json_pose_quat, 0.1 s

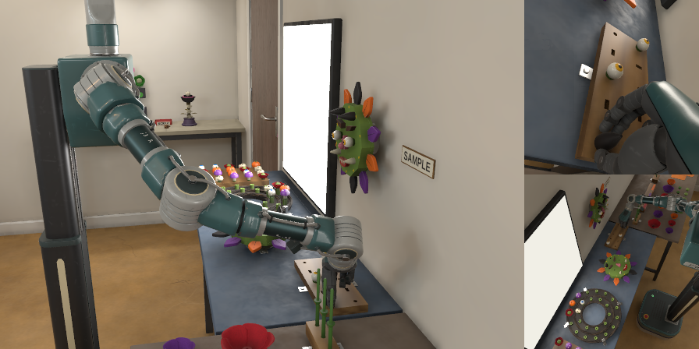R 540 -348 36, -1 0 -100, 26 96 -1, 18, tips 15 30 125, 24 62 126, 6 62 126, -10 40 66, -22 39 59. Base. Camera 198 -1295 626, 18 94 -28, 98 -19 -1
{"arm": {"position": [0.540, -0.348, 0.036], "rotation": [0.004, -0.132, -0.991, 0.003], "gripper": 0.018, "thumb": [0.015, 0.030, 0.125], "index": [0.024, 0.062, 0.126], "middle": [0.006, 0.062, 0.126], "ring": [-0.010, 0.040, 0.066], "little": [-0.022, 0.039, 0.059]}, "base": [0.000, 0.000, 0.000]}

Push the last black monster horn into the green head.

{"arm": {"gripper": 0.002, "thumb": [0.015, 0.032, 0.124], "index": [0.024, 0.061, 0.125], "middle": [0.006, 0.061, 0.124], "little": [-0.021, 0.039, 0.060]}}
